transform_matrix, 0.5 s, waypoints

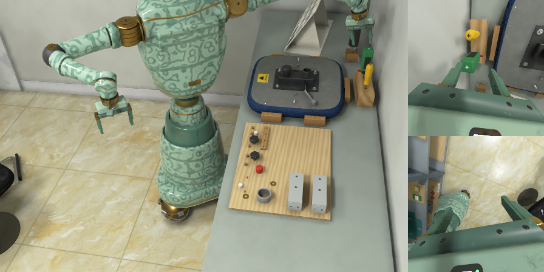R 359 -407 202, -1 0 -100, 0 -100 0, 110. L 365 721 274, 12 20 -97, -67 -71 -23, 61. Base. Camera 1820 -551 1367, -71 24 -66, 38 92 -6
right matrix: 1.000 0.003 -0.007 0.359 0.003 -1.000 0.001 -0.407 -0.007 -0.001 -1.000 0.202; gripper: 0.110
left matrix: 0.733 -0.669 0.124 0.365 -0.679 -0.706 0.201 0.721 -0.047 -0.232 -0.972 0.274; gripper: 0.061
base: 0.000 0.000 0.000

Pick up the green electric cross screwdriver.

right matrix: 1.000 0.003 -0.007 0.358 0.003 -1.000 0.001 -0.407 -0.007 -0.001 -1.000 0.202
left matrix: 0.985 0.033 0.170 0.359 -0.012 -0.965 0.261 0.732 0.173 -0.259 -0.950 0.268; gripper: 0.066
